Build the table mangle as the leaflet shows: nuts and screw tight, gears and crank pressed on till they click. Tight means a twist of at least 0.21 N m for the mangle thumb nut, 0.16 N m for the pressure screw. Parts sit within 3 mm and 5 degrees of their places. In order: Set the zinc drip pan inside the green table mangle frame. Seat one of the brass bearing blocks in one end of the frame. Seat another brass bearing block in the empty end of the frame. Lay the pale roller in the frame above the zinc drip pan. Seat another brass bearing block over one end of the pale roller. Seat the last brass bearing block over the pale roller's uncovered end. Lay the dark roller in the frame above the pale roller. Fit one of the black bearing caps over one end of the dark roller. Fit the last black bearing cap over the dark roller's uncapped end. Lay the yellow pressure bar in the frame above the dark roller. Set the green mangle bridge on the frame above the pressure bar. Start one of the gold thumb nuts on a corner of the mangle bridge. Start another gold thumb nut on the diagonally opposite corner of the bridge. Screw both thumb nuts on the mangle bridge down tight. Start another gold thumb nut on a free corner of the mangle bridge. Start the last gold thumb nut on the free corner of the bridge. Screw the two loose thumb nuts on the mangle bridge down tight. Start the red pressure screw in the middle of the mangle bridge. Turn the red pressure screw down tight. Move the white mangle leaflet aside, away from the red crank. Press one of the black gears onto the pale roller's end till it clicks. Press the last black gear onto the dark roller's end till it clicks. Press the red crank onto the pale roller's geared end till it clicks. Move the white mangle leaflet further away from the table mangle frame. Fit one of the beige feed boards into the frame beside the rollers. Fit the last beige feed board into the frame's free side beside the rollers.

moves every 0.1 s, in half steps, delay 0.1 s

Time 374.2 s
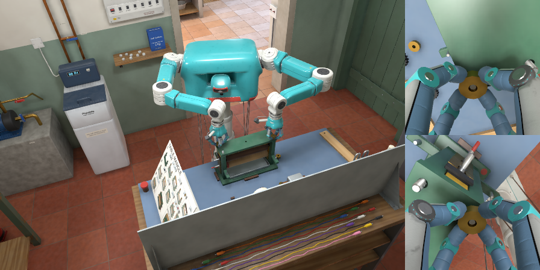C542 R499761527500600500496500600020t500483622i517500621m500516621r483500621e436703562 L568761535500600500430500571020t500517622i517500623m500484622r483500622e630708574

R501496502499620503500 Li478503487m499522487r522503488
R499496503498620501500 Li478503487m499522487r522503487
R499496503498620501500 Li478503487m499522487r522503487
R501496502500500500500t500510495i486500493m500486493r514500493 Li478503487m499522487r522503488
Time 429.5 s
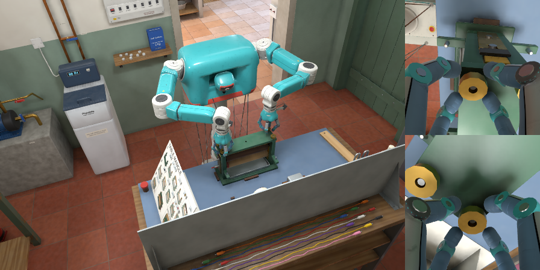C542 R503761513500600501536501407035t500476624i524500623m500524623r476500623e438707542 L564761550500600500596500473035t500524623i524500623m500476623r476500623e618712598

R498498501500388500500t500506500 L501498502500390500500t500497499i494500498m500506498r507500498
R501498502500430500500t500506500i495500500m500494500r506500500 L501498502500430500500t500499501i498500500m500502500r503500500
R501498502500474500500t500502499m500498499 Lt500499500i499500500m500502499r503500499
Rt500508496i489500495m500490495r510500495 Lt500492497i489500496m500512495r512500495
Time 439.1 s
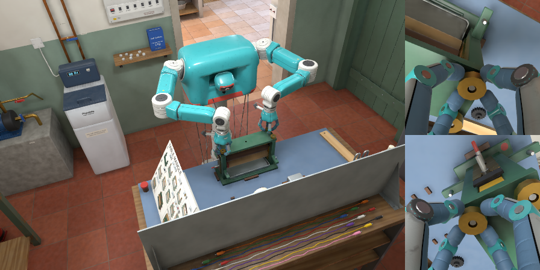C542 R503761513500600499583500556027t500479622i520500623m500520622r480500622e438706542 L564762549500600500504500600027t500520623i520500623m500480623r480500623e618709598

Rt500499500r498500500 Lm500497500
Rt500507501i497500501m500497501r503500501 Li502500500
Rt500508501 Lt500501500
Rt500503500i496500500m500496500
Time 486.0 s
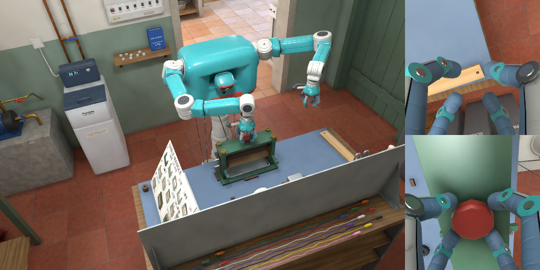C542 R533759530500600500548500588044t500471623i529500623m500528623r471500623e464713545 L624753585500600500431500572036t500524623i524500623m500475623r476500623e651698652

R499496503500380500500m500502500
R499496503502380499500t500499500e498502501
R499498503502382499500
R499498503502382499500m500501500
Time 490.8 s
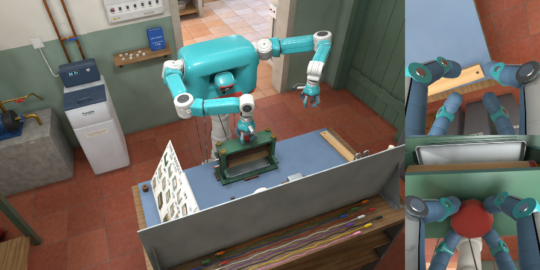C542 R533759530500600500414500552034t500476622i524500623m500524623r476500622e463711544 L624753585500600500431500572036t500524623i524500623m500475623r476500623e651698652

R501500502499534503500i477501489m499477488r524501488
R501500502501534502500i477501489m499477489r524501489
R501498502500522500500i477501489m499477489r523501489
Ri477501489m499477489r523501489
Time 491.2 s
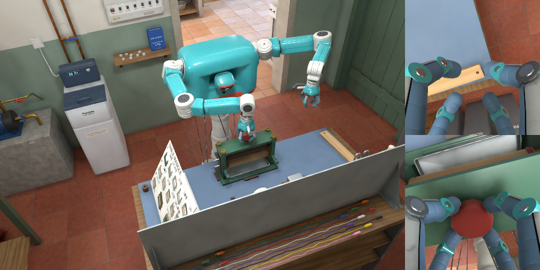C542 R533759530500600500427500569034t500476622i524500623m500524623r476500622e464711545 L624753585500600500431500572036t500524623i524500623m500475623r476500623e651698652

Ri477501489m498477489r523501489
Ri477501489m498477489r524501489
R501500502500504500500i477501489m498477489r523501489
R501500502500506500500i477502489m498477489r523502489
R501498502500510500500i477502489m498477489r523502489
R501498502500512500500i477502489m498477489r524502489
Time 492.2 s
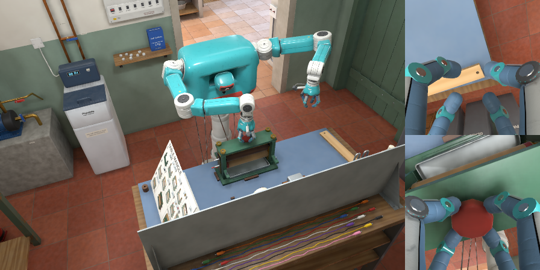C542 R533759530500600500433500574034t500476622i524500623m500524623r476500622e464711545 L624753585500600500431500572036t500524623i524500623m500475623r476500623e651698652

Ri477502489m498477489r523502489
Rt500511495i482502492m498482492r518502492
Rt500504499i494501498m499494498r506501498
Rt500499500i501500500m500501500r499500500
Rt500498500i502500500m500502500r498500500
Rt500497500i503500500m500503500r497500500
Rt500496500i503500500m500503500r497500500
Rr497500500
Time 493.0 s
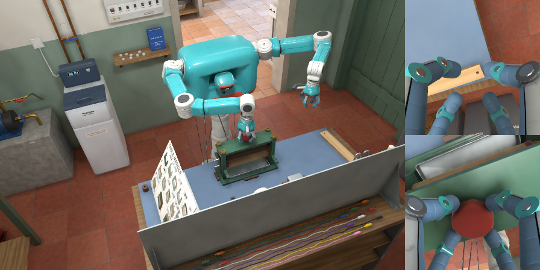C542 R533759530500600500434500575039t500474622i526500623m500526623r474500623e464711545 L624753585500600500431500572036t500524623i524500623m500475623r476500623e651698652

R498496501t500499500i503500500m500503500r497500500
Rt500499500m500503500
Ri502500500r498500500
Rt500498500
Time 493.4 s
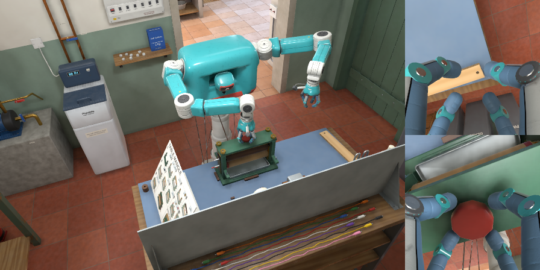C542 R533759530500600500434500575046t500471622i530500623m500530623r470500623e464711545 L624753585500600500431500572036t500524623i524500623m500475623r476500623e651698652

Ri501500500
hold
R499492503
R496472501t500500501
R490448497499498503500t500498501i502500500m500502500r498500501
R471430483496494508500
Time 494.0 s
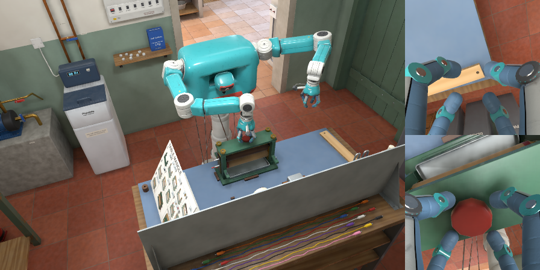C542 R533757530500600500434500575048t500469623i531500623m500531623r469500623e464710544 L624753585500600500431500572036t500524623i524500623m500475623r476500623e651698652

R446424466496492512500t500499500e475434496
R428428453497490516500r499500500e461422499
R418438446496488518500e463422502
R413456444496486518500e461438503
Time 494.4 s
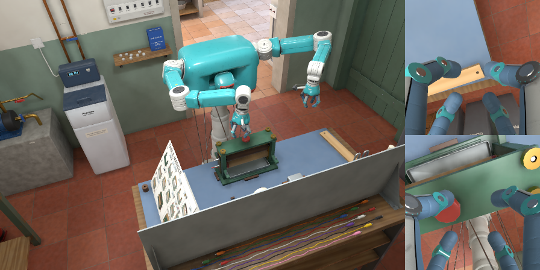C542 R523742523492600498430496571052t500467623i533500623m500533623r468500624e459697544 L624753585500600500431500572036t500524623i524500623m500475623r476500623e651698652

R409472441496486520500e460452506
R406486437496486520500e463470502
R404498436495484523500
R404506436497484522500
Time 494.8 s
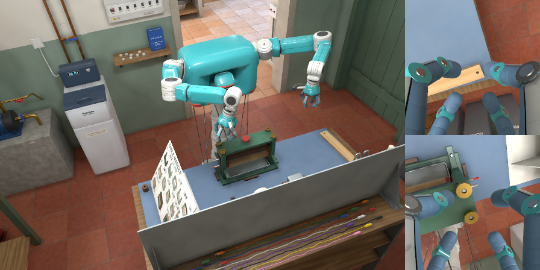C542 R503736510478597493424488564052t500467623i533500623m500533623r467500623e450686545 L624753585500600500431500572036t500524623i524500623m500475623r476500623e651698652

R406510437497486522500
R406512437497486522500
R404512438499486522500
R407512441499486522500
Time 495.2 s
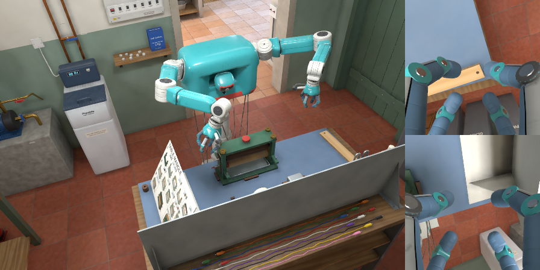C542 R481738496463592488420476556052t500467623i533500623m500533623r467500623e443687544 L624753585500600500431500572036t500524623i524500623m500475623r476500623e651698652

R414510443498488520500
R434506455499490515500
R451504470500494511500
R474500486
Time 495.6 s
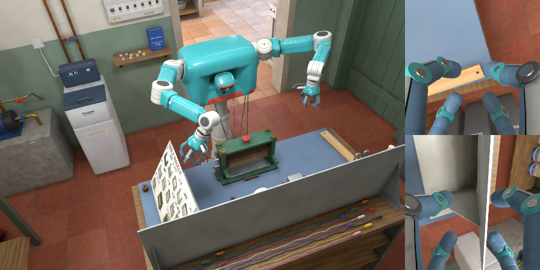C542 R463741484452586484420464548052t500467623i533500623m500533623r467500623e439690544 L624753585500600500431500572036t500524623i524500623m500475623r476500623e651698652

R492498496499498503500
hold
hold
hold
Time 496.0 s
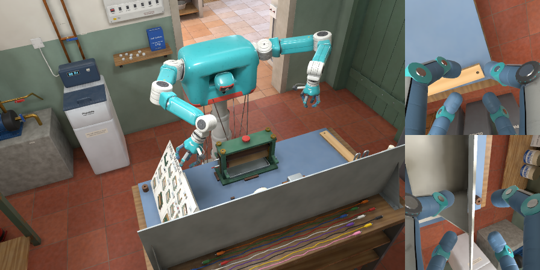C542 R460741482450585483420462547052t500467623i533500623m500533623r467500623e438690544 L624753585500600500431500572036t500524623i524500623m500475623r476500623e651698652

hold
R491516499500502500500
R481534494
R474542492
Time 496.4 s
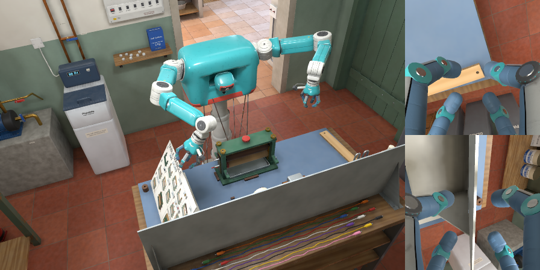C542 R459742481449585483421462547052t500467623i533500623m500533623r467500623e438691543 L624753585500600500431500572036t500524623i524500623m500475623r476500623e651698652

R475538494
R477536495
R480532496
R487518498
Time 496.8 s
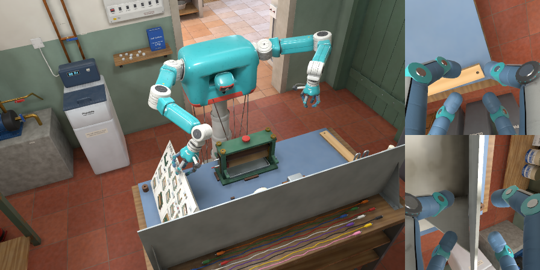C542 R454752480449585483421462548052t500467623i533500623m500533623r467500623e436695543 L624753585500600500431500572036t500524623i524500623m500475623r476500623e651698652

hold
hold
R499496503t500504500i496500500m500496500r505500500
Rt500512500i488500500m500488500r512500500
Rt500512500i488500500r512500500
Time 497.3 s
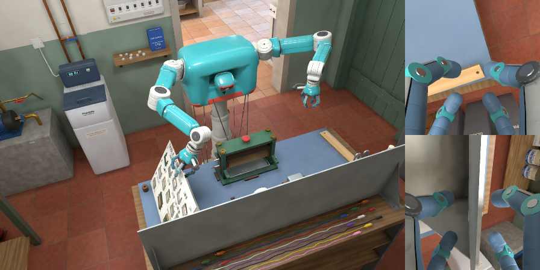C542 R452754479449584483421462548051t500468623i532500623m500532623r468500623e435697543 L624753585500600500431500572036t500524623i524500623m500475623r476500623e651698652

Rt500512500i488500500m500488500r513500500
Rt500512500i487500500m500488500r513500500
Rt500505499i494500499m500494499r506500499
Rt500508496i487500494m500488494r513500494
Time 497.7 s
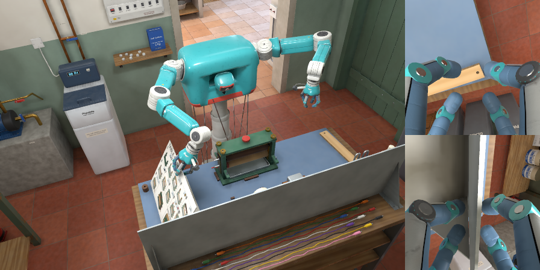C542 R452754479449585483421462548023t500483623i519500624m500519623r482500624e434697543 L624753585500600500431500572036t500524623i524500623m500475623r476500623e651698652

Rt500503500i496500500m500496500r504500500
Rt500503501i501500501r503500501
Rt500504498i491500496m500492496r508500496
Rt500514490i477500483m500478484r522500483
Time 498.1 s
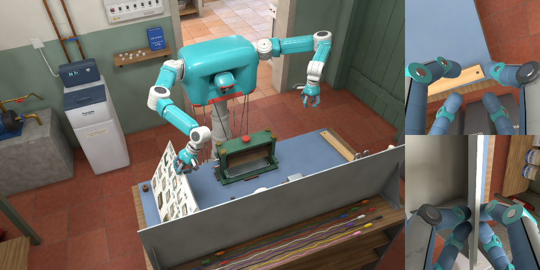C542 R452754479449584483421462548011t500489623i513500623m500513623r489500623e434697543 L624753585500600500431500572036t500524623i524500623m500475623r476500623e651698652

Rt500518485i471500476m500472476r527500476
Rt500513490i478500483m500479484r522500482
Rt500514489i475500479m500475480r526500477
Rt500515488i473500477m500474478r528500475
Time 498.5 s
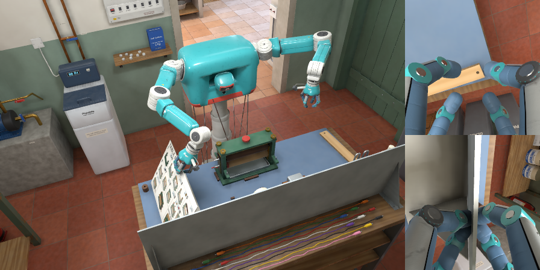C542 R452754479449585484421462548002t500493619i509500620m500509620r492500620e434697543 L624753585500600500431500572036t500524623i524500623m500475623r476500623e651698652

hold
Rt500515489i473500478
hold
hold
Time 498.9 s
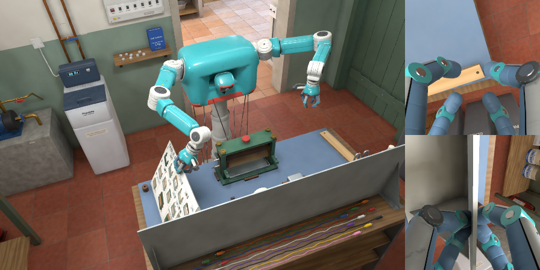C542 R452754479449585484421462548002t500493619i509500620m500509620r492500620e435697543 L624753585500600500431500572036t500524623i524500623m500475623r476500623e651698652

R501468502
R499442504500496500500
R503430520499482498500
R507438538499468498500
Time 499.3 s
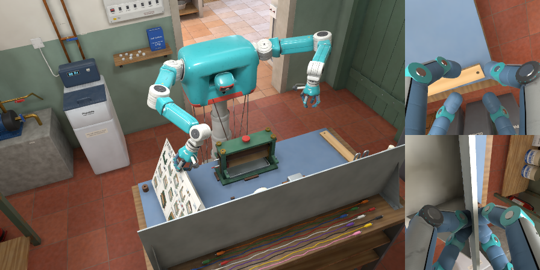C542 R452749479450585483420462547002t500493619i508500620m500509620r492500620e434694543 L624753585500600500431500572036t500524623i524500623m500475623r476500623e651698652

R511454551500458500500
R518474557500452500500
R529486553500450500500
R542490547500448500500
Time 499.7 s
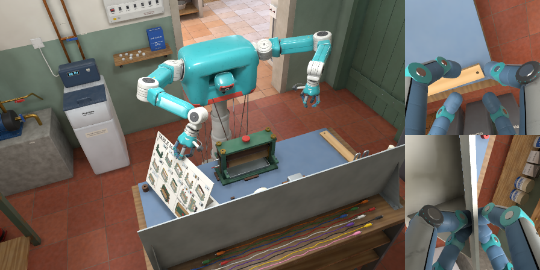C542 R455740488458585469410463522002t500493619i508500620m500509620r492500620e422686548 L624753585500600500431500572036t500524623i524500623m500475623r476500623e651698652

R550496527502448499500m499473478
R552500509502450499500m499473477
R551506495502450499500m499473478
R550506487502448499500m498473478
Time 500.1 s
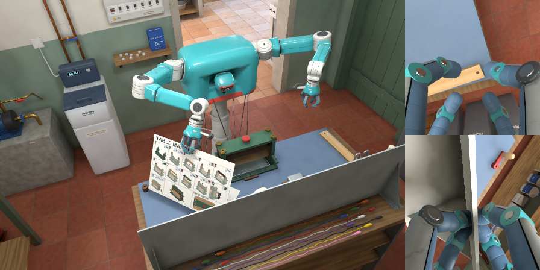C542 R466740494472586456408463486002t500493619i508500620m500509620r492500620e418684549 L624753585500600500431500572036t500524623i524500623m500475623r476500623e651698652

R548504479499448498500t499514490m498473478
R544500470499448498500m498473477r528501474e507506495
R542500458500448500500t499514490m498473478e513508493
R541498448500448500500t499514490i474501479m498473478r529501474e516516490
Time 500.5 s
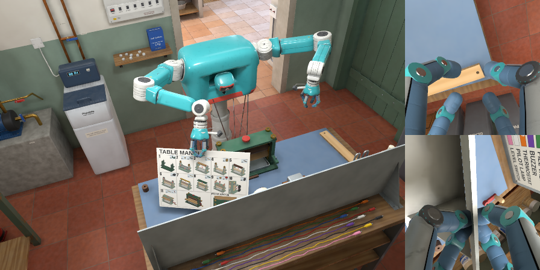C542 R477741489491586450421464451002t500493619i508500620m500509620r492500620e419686548 L624753585500600500431500572036t500524623i524500623m500475623r476500623e651698652

R539498442499450498500t499514490i474501479m498473478r528501475e519520489
R535498443497454499500t499514490i474501479m498473478e523522488
R527504457496464499500t499514490m498473477r528501474e521522488
R518514473497476499500t499514490i474501479m498473478r529501474e513518493
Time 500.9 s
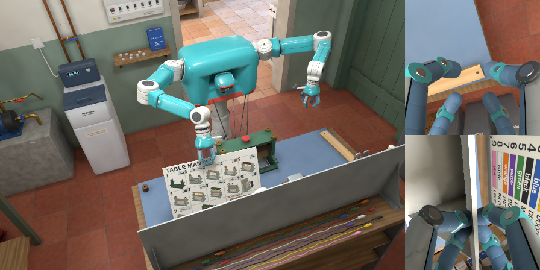C542 R485742478508586450440464429002t500493619i508500620m500509620r492500620e423690546 L624753585500600500431500572036t500524623i524500623m500475623r476500623e651698652

R509524484497486499500t499514490i474501479m498473478
R504528494497494499500t499514490i474501479m497473478r529501474
R500516500497498499500t499514490i474501478m497473477r528501474
Rt499514490i474501478m497473477r528501474
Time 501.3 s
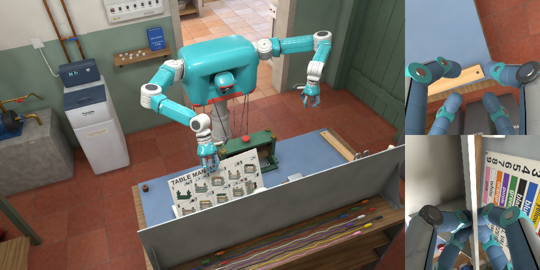C542 R488747471516585450453462420002t500493619i508500620m500509620r492500620e426694544 L624753585500600500431500572036t500524623i524500623m500475623r476500623e651698652

Rt499514490i474501478m497473477r528501474
Rt499514490i474501479m497473477r528501474
Rt499514490i475501479m497473477r529501474
R504496494499506498500t499514490i475501479m497473477r529501474
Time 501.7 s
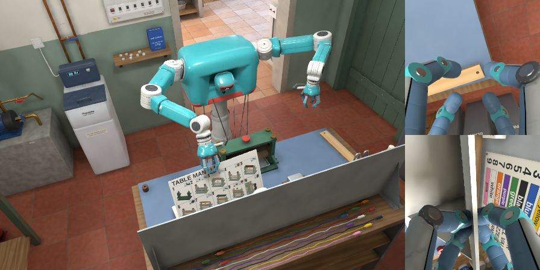C542 R489748471517585450453462420002t500493619i508500620m500509620r492500620e426695544 L624753585500600500431500572036t500524623i524500623m500475623r476500623e651698652

R510496486499510498500t499514491i475501479m497473477r529501474
R515496482500512500500t499514491i475501479m497473477r529501474
R511494483498510501500t499514490i475501479m497473477r529501473
R506494492498506501500t499514490i475501479m497473477r529501473
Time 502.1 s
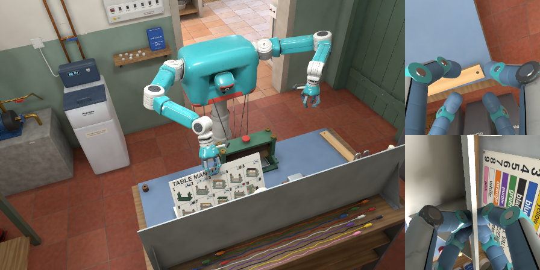C542 R490748468514585449448463423002t500493619i508500620m500509620r492500620e430695543 L624753585500600500431500572036t500524623i524500623m500475623r476500623e651698652

Rt499514490i475501479m497473477r529501473
Rt499514490i475501479m497473477r529501473
Rt499514490i475501479m497473477r529501473
Rt499514490i475501479m497473477r529501473
